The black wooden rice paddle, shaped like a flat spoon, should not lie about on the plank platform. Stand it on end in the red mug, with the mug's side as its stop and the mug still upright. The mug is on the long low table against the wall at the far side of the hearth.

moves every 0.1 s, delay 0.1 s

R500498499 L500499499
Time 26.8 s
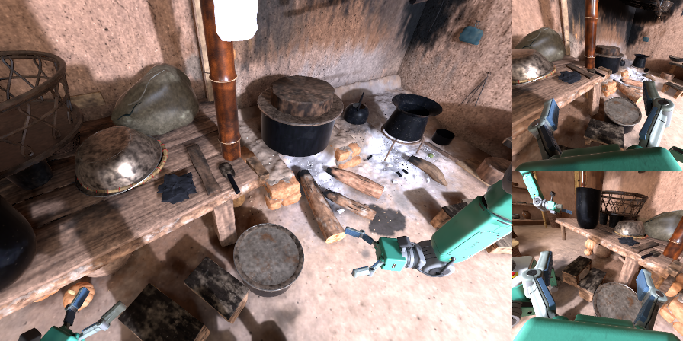C544 R565655331401507515516512598116e621567316 L411648299536507593590470468116e350580212

B498497498
R500499499 B492489494
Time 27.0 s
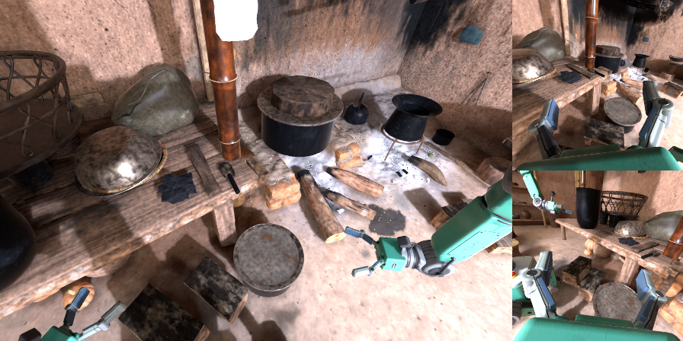C544 R565655331401507515516512598116e621567316 L411648299536507593590470468116e350580212

B483478488
B474467483
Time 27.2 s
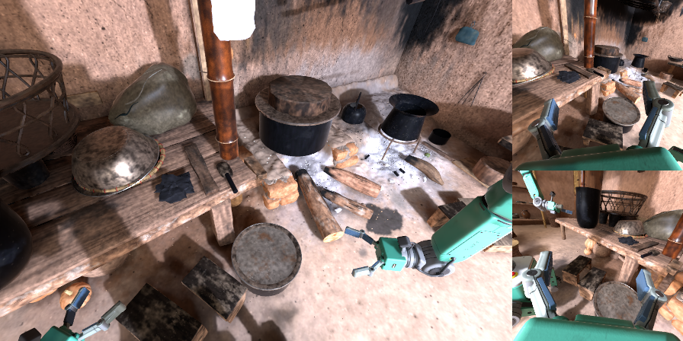C544 R567655331401508515516512598116e623567316 L413649299536507593590469468116e353580213

B466458478
B461452475
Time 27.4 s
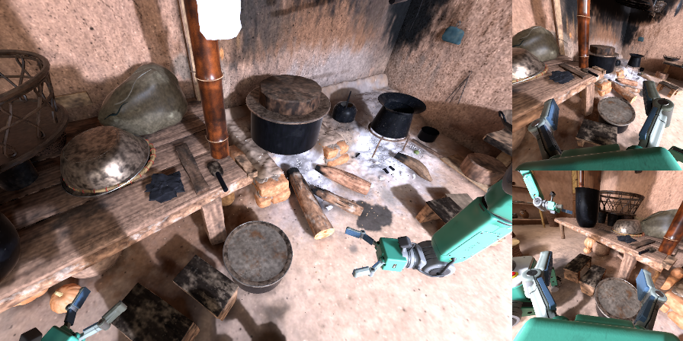C544 R567655331401507515516512598116e623568316 L413649299536507593590470468116e352580213

B459449472
B458449471
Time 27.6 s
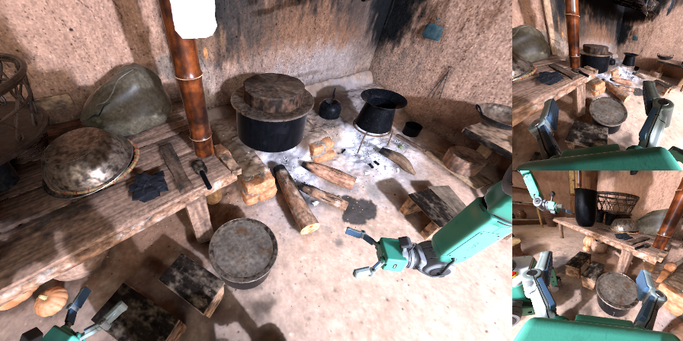C544 R566656331401507515516512598116e622568316 L412648299536507593590470468116e351580213

B459452472
B463456475
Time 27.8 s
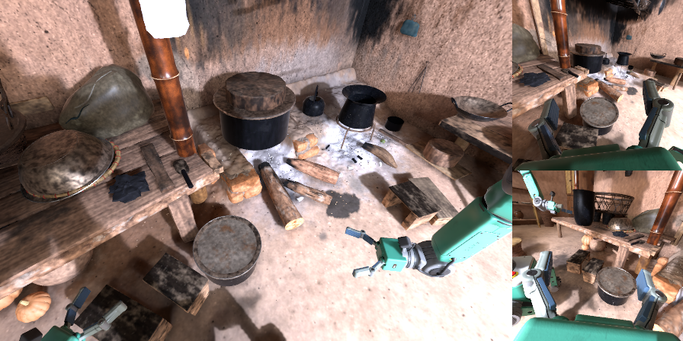C544 R565656331401507515516512598116e620567315 L411648299536507593590470468116e350580212

L498499499 B469463479
B477471484
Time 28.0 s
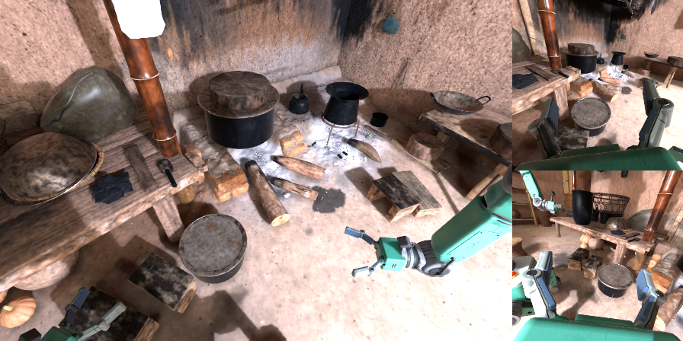C544 R565656331401507515516512598116e620567316 L411648299535507593590470468116e349580212

B485482490
B495492495
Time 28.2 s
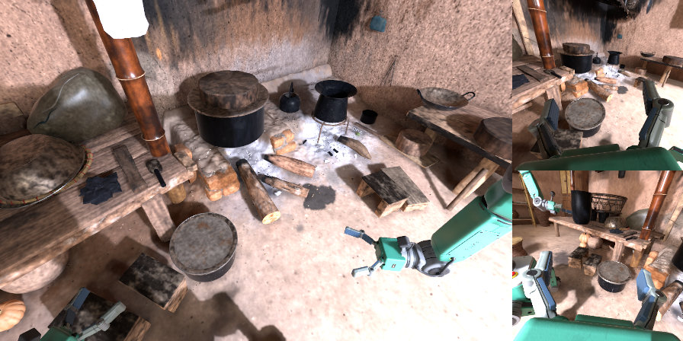C544 R563656331401507515516512598116e618567316 L410648299535507593590470468116e347580212

B505497494
B516495486
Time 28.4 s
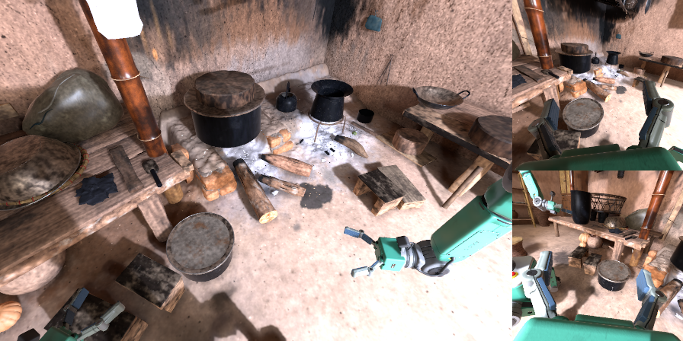C544 R564655331401507515516512598116e620567316 L410648299535507593590470468116e349580211

B526489476
B536483468
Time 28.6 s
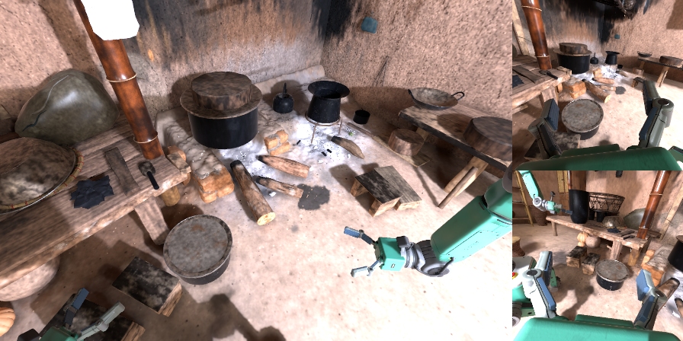C544 R565655332401507515516512598116e622567317 L411649300536507593590470468116e351580213

B545478460
B552475452
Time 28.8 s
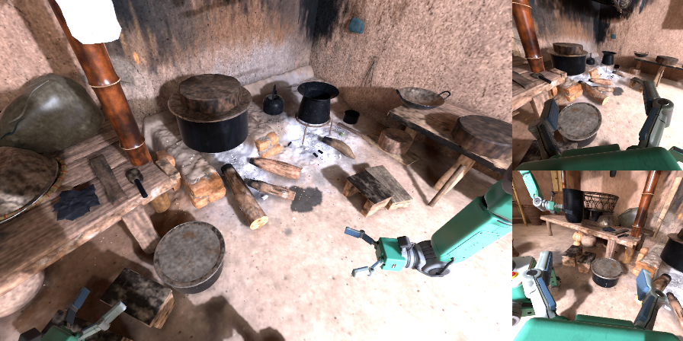C544 R566655332401507515516512598116e622567316 L412649300536507593590470468116e351580213

B558473446
B562472443
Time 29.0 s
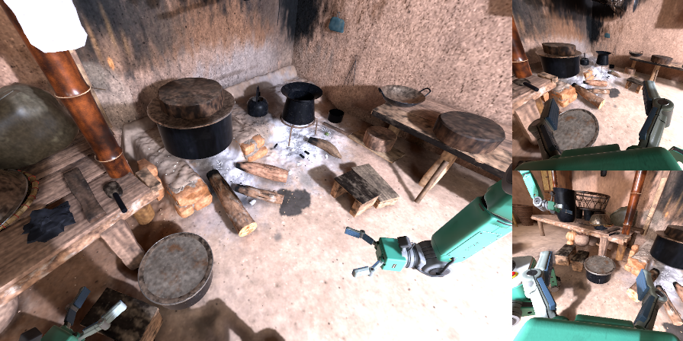C544 R566655332401507515516512598116e622567316 L412648300536507593590470468116e351580213

B564471441
B564470440
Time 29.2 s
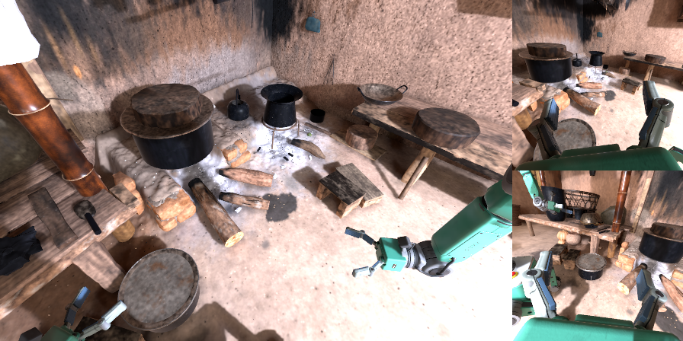C544 R566655331401507515516512598116e622567316 L412648299536507593590470468116e351580213

B564470440
B561471442
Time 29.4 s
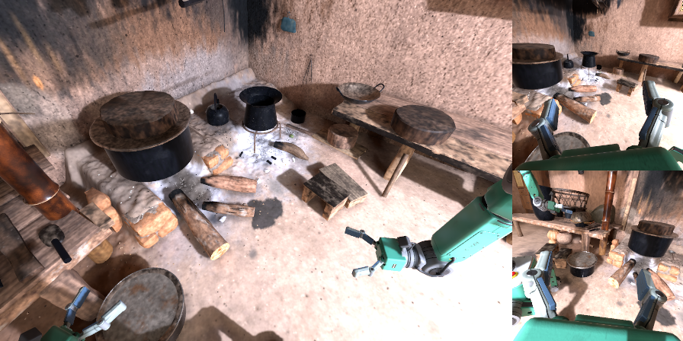C544 R566655331401507515516512598116e619567315 L412648299536507593590470468116e350580206

B557474447
B550477453
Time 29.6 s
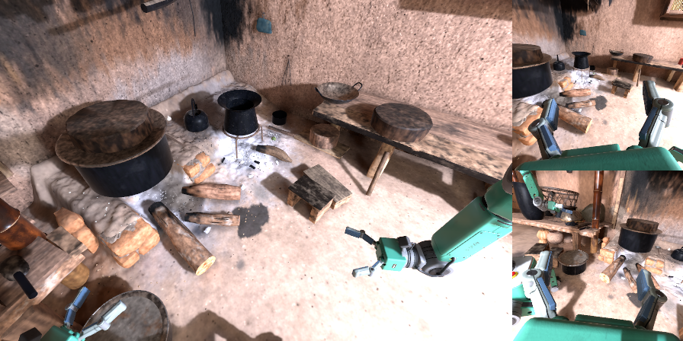C545 R565656331401507515516512598116e621567315 L412648299536507593590470468116e350580212

B543481460
B534485468
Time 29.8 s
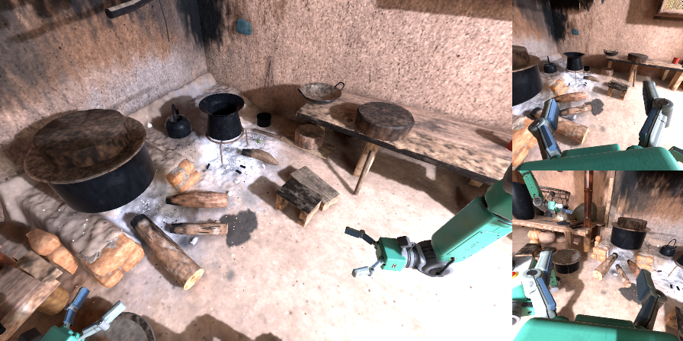C545 R565656331401507515516512598116e621567315 L411648299536507593590470468116e350580212

B525490477
B514494487
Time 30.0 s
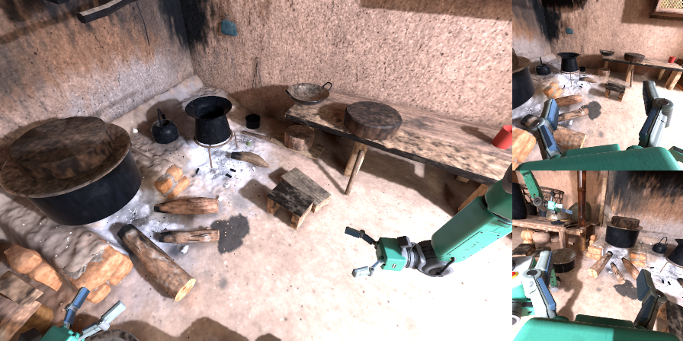C545 R565656331401507515516512598116e620567315 L411648299536507593590470468116e349580210

hold
hold
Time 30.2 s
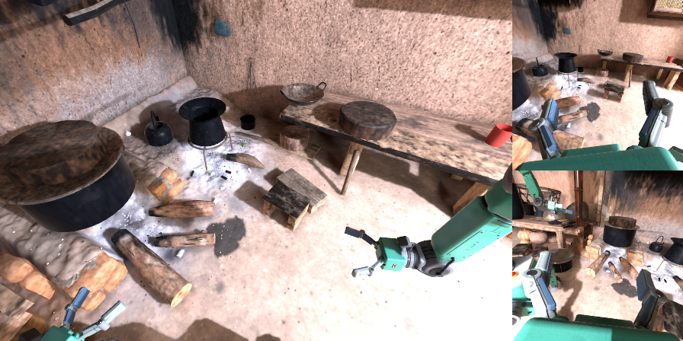C545 R565656331401507515516512598116e620567315 L411648299536507593590470468116e349580212

hold
hold
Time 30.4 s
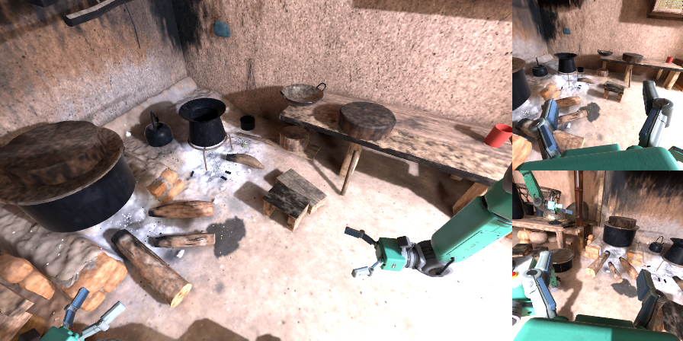C544 R565655331401507515516512598116e621567316 L411648299536507593590470468116e350580212

hold
hold
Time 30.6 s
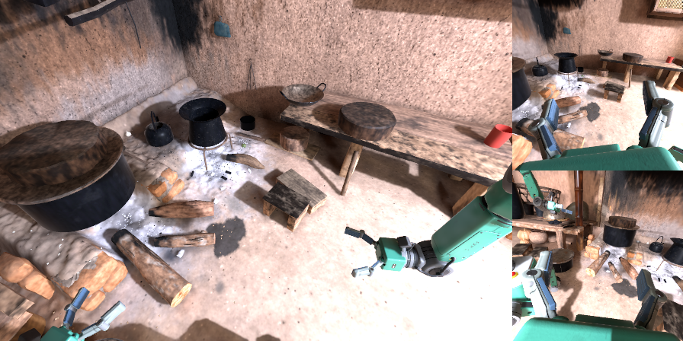C544 R565655331401507515516512598116e621567316 L411648299536507593590470468116e350580212

hold
hold
L497500498500501502500
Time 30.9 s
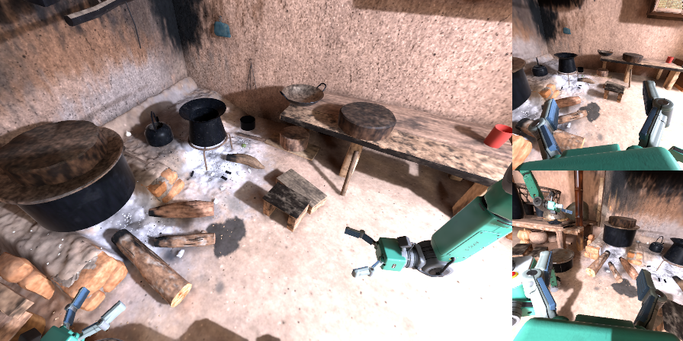C544 R565655331401507515516512598116e621567316 L411648299536507593590470468116e350580212

L493501497499502504497
L487503495498504508500
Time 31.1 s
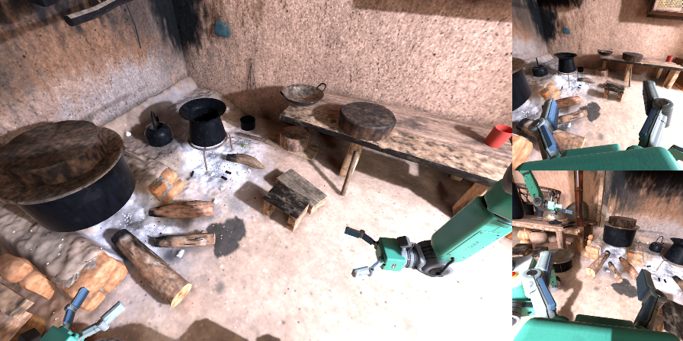C544 R565655331401507515516512598116e621567316 L410649299537509593590472467116e349579212

L482505493496507511494
L476508491496509514500
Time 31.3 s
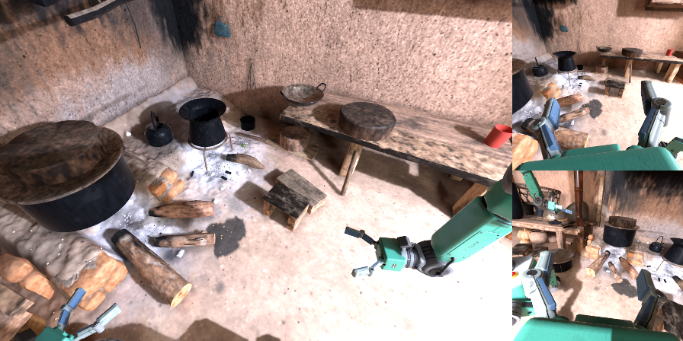C544 R565655331401507515516512598116e621567316 L407650298540514591590478464110e348576211

L473509491495509516497
L472509490495510517500
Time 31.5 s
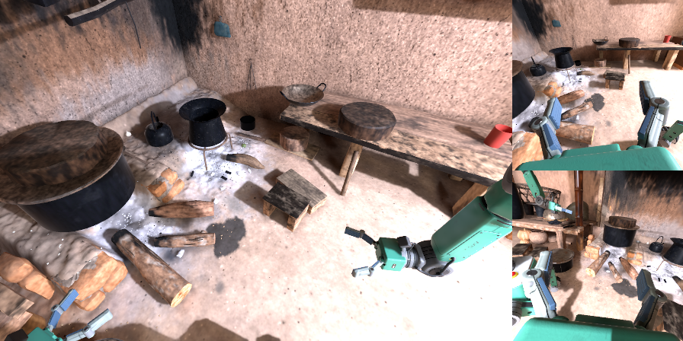C544 R565655331401507515516512598116e621567316 L401652296544521587590487458107e346572210

L472509490495510517496
L471509490495510517500
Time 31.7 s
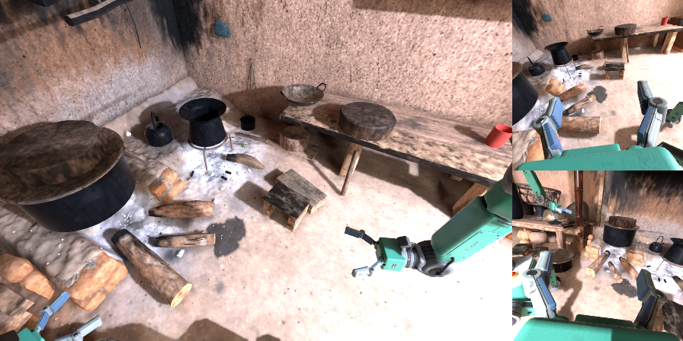C544 R565655331401507515516512598116e621567316 L396654294547530583588496452103e345568209

L472509490495510517497
L473509491495510517500
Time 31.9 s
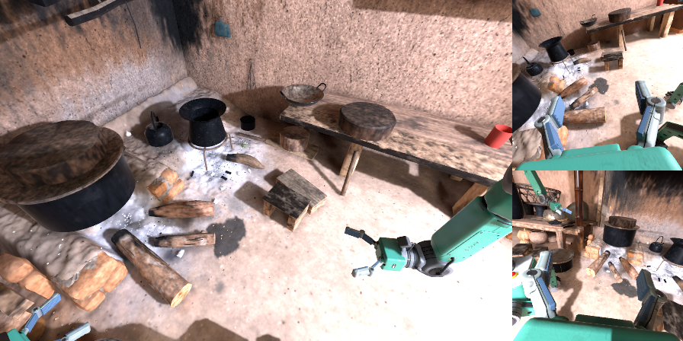C544 R565655331401507515516512598116e621567316 L390656292549538579584505446100e344564208

L472509490494510517497
L472509490494510516500
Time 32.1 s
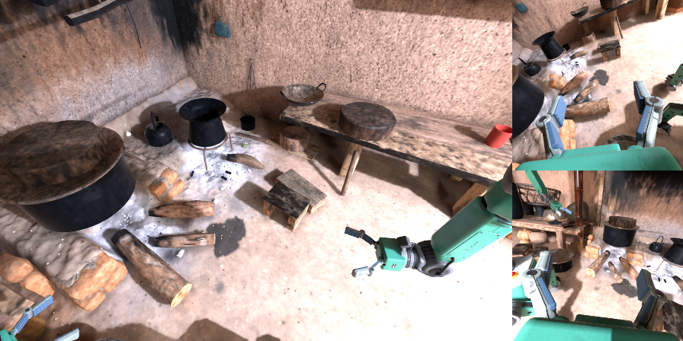C544 R565655331401507515516512598116e621567316 L383659290549549572577514438096e343561208

L471509490495510517497
L472509490495510517500
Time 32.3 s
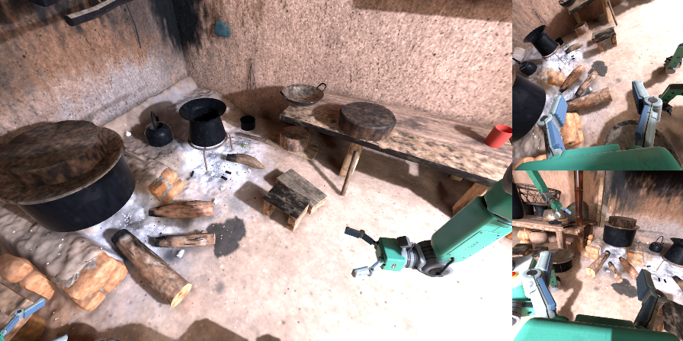C544 R565655331401507515516512598116e621567316 L378661288548555568573519434093e342558208

L472509490495510517497
L472509490495510517500
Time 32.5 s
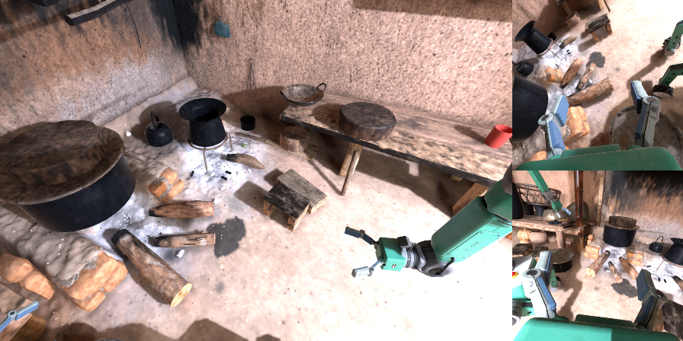C544 R565655331401507515516512598116e621567316 L371663286545565562563526427090e342556208

L472509490495510517497
L472508490495510517500
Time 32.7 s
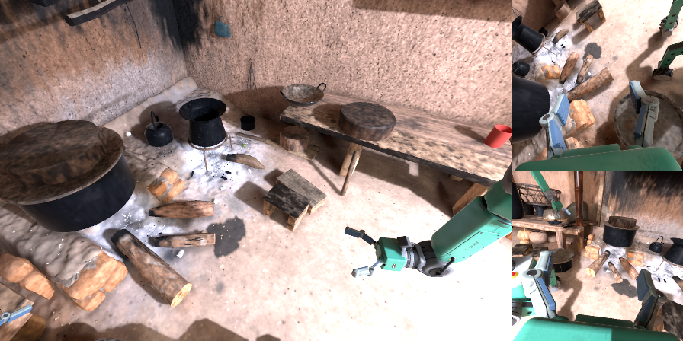C544 R565655331401507515516512598116e621567316 L366665284542570558556530423087e342554209

L472508490494510517497
L472509490494510517500
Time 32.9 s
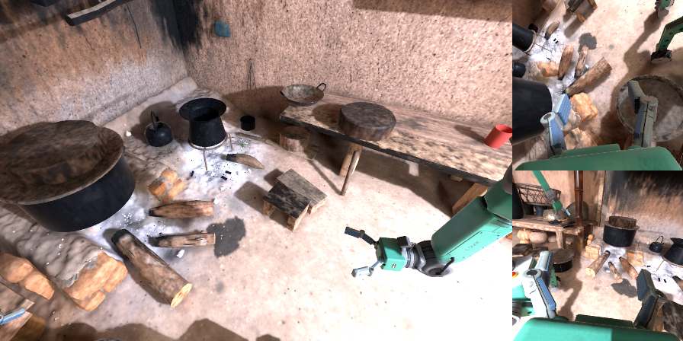C544 R565655331401507515516512598116e621567316 L361667282537577552547533418084e341552211

L472509491495510517496
L472509490495510517500
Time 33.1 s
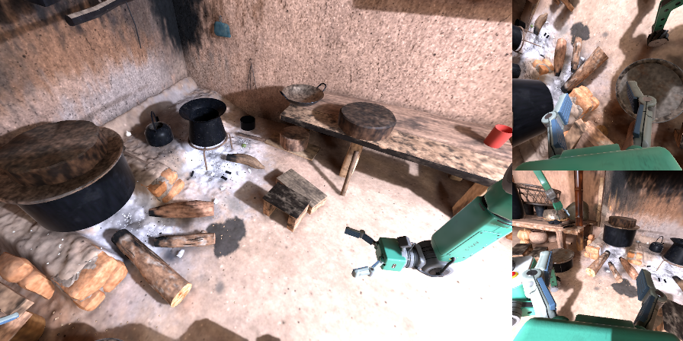C544 R565655331401507515516512598116e621567316 L355669281531583547537535414080e341550214

L472509490495509517497
L472508491495510517500
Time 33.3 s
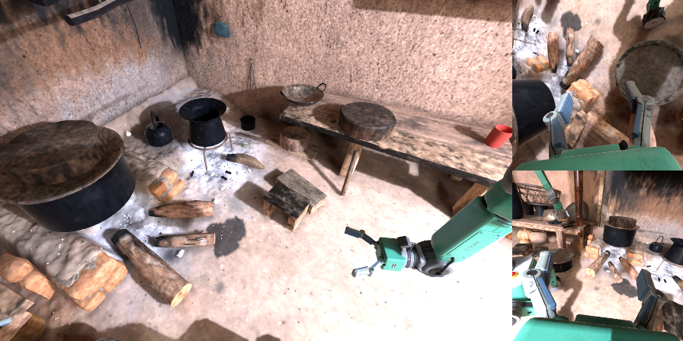C544 R565655331401507515516512598116e621567316 L347671278522589541525536410077e341548217

L471509490494510517497
L471508491494510518500
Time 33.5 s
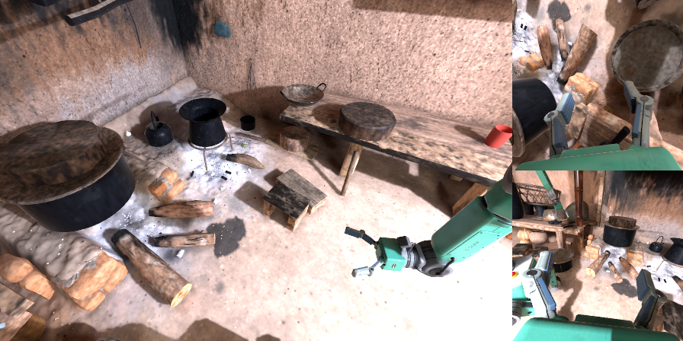C544 R565655331401507515516512598116e621567316 L343673277516591537516535408074e342547221

L471508490495510518497
L472507490495510517500
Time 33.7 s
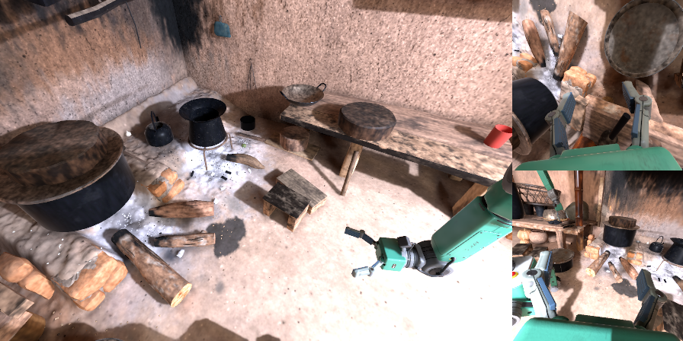C544 R565655331401507515516512598116e621567316 L337675275507594533505533406071e342546225

L472508490495510517497
L471508491495509517500
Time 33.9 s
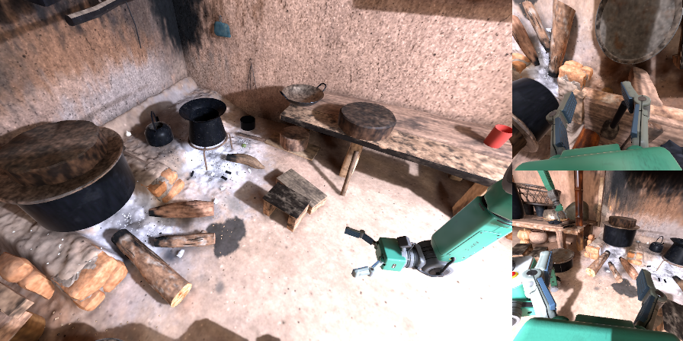C544 R565655331401507515516512598116e621567316 L331677273498595530495530405068e343545229

L471508490495509517497
L472508491495510518500
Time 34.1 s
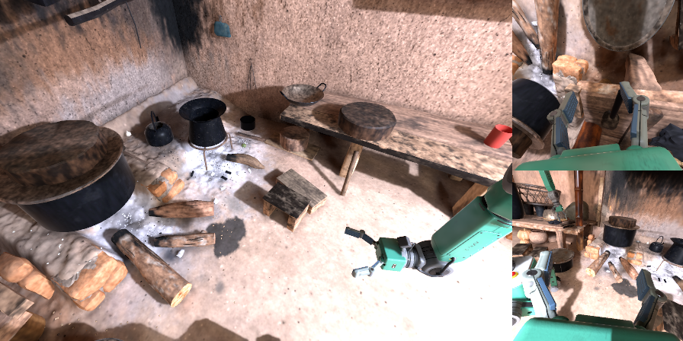C544 R565655331401507515516512598116e621567316 L325679271489596527485525404065e344546233

L473509491495510518497
L474510493495510517500e514514534
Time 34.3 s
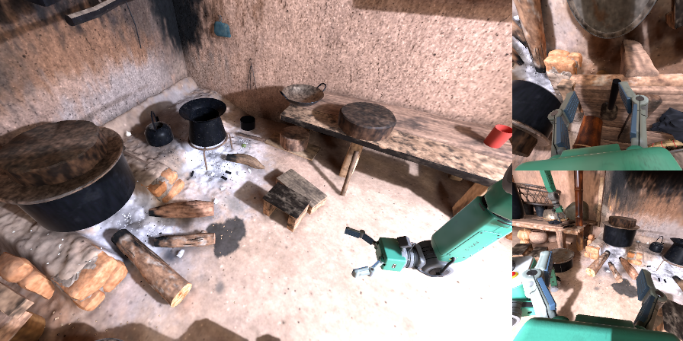C544 R565655331401507515516512598116e621567315 L318681269476594524473518405062e346548238

L475512494494510517500e517518535
L477514498495510517500e520525535
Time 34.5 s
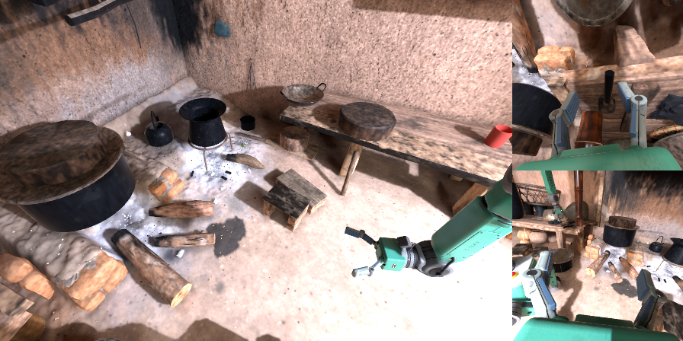C544 R565655331401507515516512598116e621567316 L314683268470592523466512407062e349551245

L480518499495508517500e522532531
L484521503497506512500e520536521
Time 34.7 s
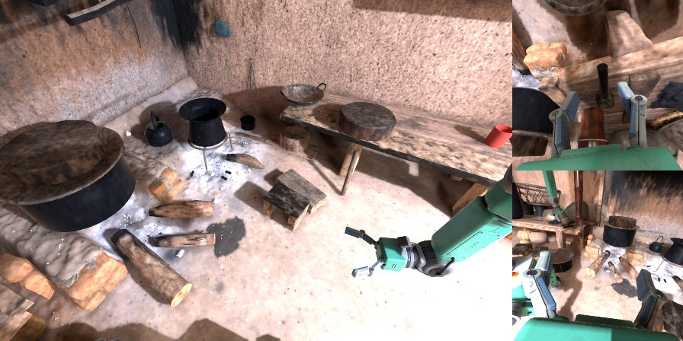C544 R565655331401507515516512598116e621567316 L309687268460589522459505409062e353557251

L486523504498504508500e516536509
L489519503
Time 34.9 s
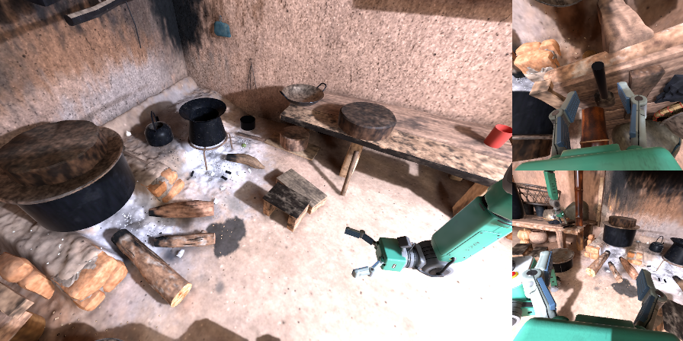C544 R565656331401507515516512598116e621567315 L306692269456587523456501410062e356565252

L493513502
L497505501
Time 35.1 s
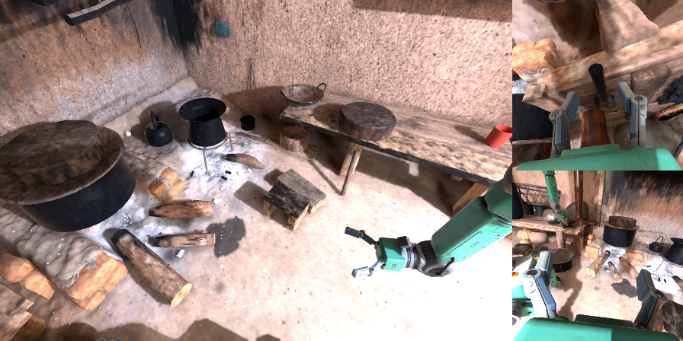C544 R565655331401507515516512598116e621567315 L304696270455587522456500410062e357569252

hold
hold
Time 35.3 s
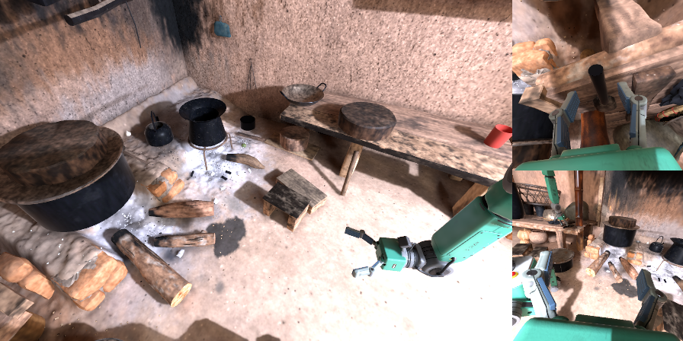C544 R565655331401507515516512598116e621567315 L304696270455587522456500410062e357570252

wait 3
L501496499
hold
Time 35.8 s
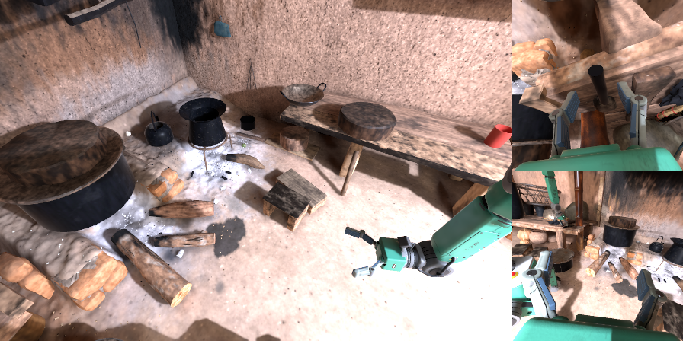C544 R565655331401507515516512598116e621567315 L304696270455587522456500410062e357569252

hold
hold
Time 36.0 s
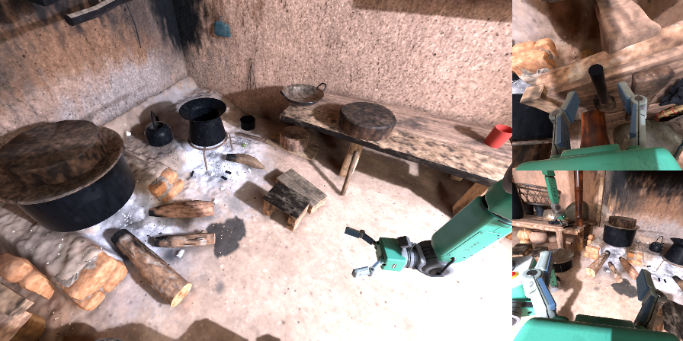C544 R565655331401507515516512598116e621567315 L304696270455587522456501410062e357569252

L495503501499500500500
L490509502
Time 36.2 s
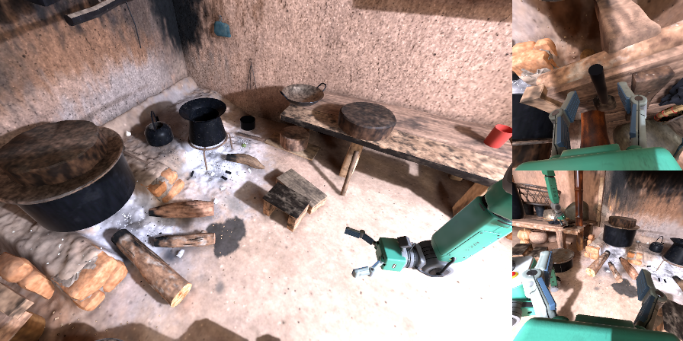C544 R565655331401507515516512598116e621567315 L304696270455587522456500410062e357570251

L489514504
L489515503
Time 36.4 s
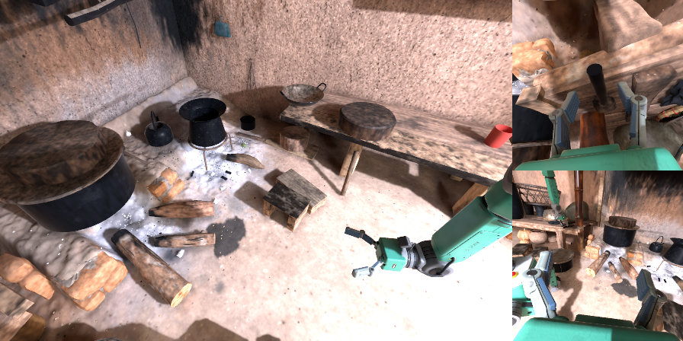C544 R565655331401507515516512598116e621567315 L301699271455587521456500410062e358575249

L493511503
L496506501
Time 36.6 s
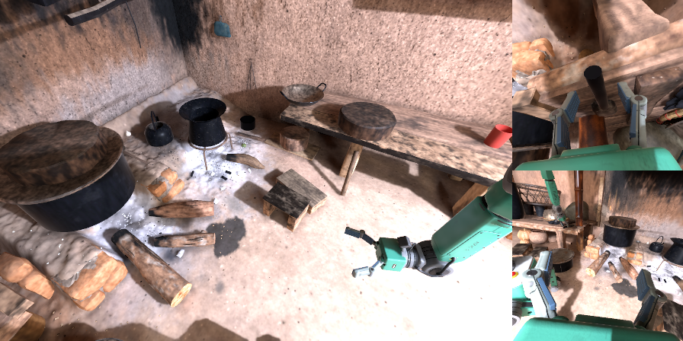C544 R565655331401507515516512598116e621567315 L299702271455587521456500410062e360579247

hold
hold
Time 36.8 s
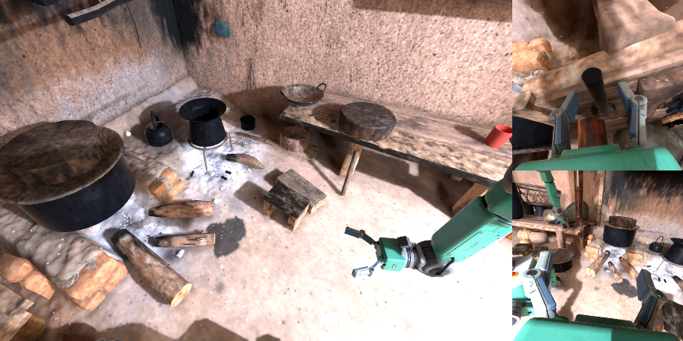C544 R565655331401507515516512598116e621567315 L299703272455587521456500410062e360581246

L500498500
L500498499500500500460
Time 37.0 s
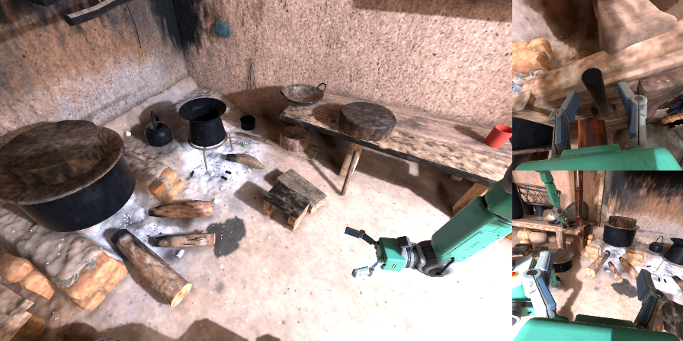C544 R565655331401507515516512598116e621567315 L299703272455587522456500410062e360581246

L500498499500500500460
L500498499500500500460
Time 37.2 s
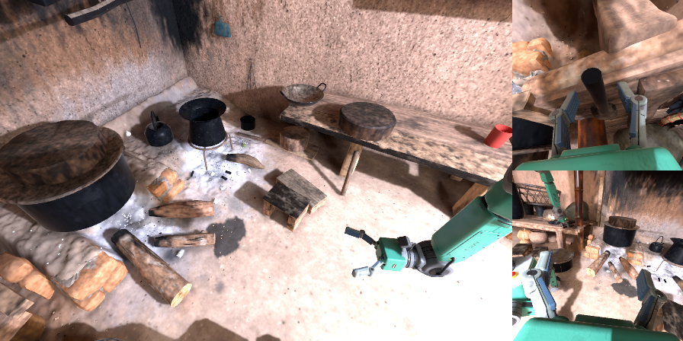C544 R565655331401507515516512598116e621567315 L299703272455587521456500410057e360581246

L500498500500500500460
L501498499500500500465
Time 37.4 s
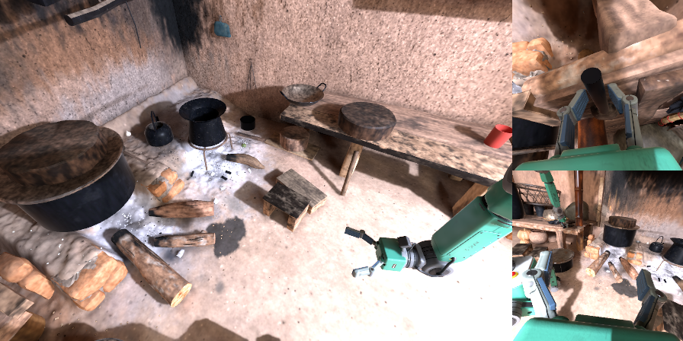C544 R565655331401507515516512598116e621567315 L299703272455587521456500410024e360581246

L501498500
hold
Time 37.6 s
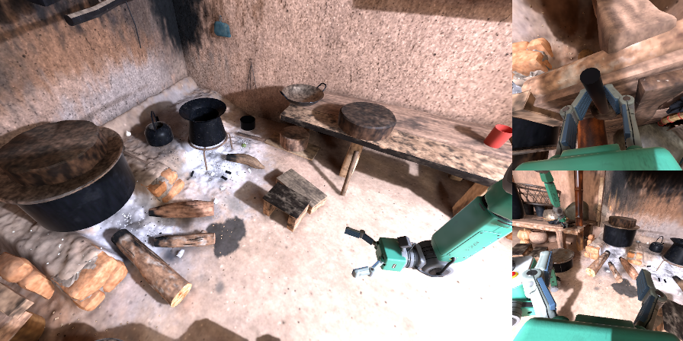C544 R565655331401507515516512598116e621567315 L299703272455587521456500410023e360581246

hold
R501498499 L501496499
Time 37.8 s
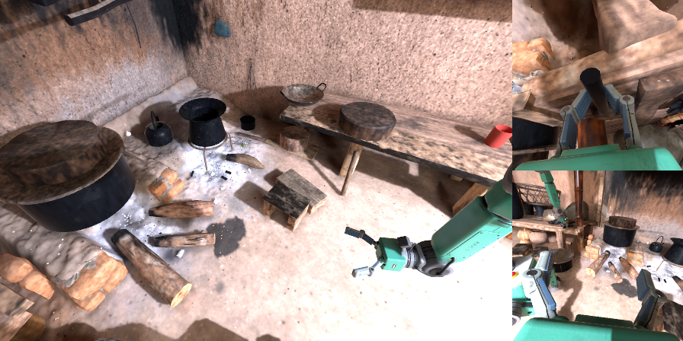C544 R565655331401507515516512598116e621567315 L299703272455587521456500410023e360581246

R501497498 L502493498
R501494496 L505485498
